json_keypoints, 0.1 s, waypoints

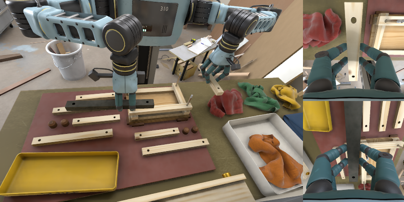R 492 -149 183, 4 0 -100, -100 5 -4, 21, tips 18 -18 130, 19 18 130, -19 18 131, -19 -19 130. L 377 215 181, 0 0 -100, 2 -100 0, 20, tips 19 18 131, 19 -19 131, -19 -19 131, -19 18 130. Base. Camera 790 -162 551, -62 20 -76, 17 98 12
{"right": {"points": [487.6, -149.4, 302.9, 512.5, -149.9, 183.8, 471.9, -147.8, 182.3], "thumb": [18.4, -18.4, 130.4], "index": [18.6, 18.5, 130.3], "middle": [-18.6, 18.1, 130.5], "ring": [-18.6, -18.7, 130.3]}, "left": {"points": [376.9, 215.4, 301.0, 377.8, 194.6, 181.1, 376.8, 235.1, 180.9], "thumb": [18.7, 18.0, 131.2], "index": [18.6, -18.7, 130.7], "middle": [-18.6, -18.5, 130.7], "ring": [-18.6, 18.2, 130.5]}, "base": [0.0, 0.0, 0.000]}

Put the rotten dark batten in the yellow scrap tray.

{"right": {"points": [518.4, -181.9, 294.8, 537.6, -183.1, 175.6, 512.0, -181.4, 174.3], "thumb": [18.4, -6.4, 126.0], "index": [18.6, 0.8, 122.9], "middle": [-18.6, -0.7, 122.4], "ring": [-18.6, -0.7, 122.9]}, "left": {"points": [377.0, 216.3, 300.9, 377.6, 202.7, 181.0, 376.9, 229.0, 180.9], "thumb": [18.7, 4.1, 126.0], "index": [18.6, 2.0, 121.9], "middle": [-18.6, 1.4, 122.7], "ring": [-18.6, -1.2, 122.4]}, "base": [-0.7, -0.3, 0.000]}
